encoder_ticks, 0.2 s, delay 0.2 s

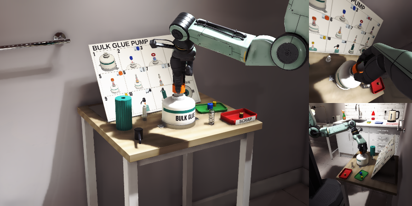R joints -26 3 99 -33 -85 61, 549 112 144, -1 0 -100, 79 -61 0, 37, tips 20 28 148, 31 84 150, 8 83 149, -14 49 74. Torso joints 768. Camera -647 963 607, 80 -50 -34, -53 -85 -1
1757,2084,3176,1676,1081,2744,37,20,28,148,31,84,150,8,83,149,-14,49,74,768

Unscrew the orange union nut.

1847,2023,3244,1865,1258,2354,21,20,43,145,30,77,148,8,78,148,-14,50,69,768
